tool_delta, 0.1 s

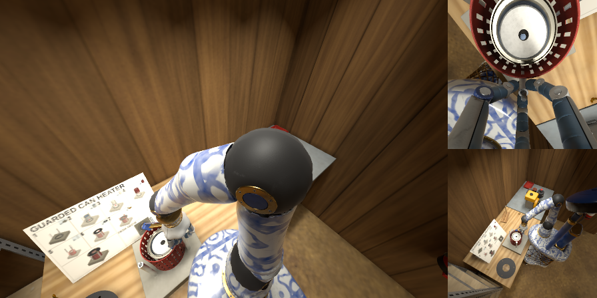R -160 622 204, -1 100 0, 38 0 92, 15, tips 0 -15 147, 14 6 148, -14 8 149. Base. Camera 843, 0 67 75, 100 0 0

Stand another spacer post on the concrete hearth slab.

R500500494500500500505t500496500i502502500m498501500
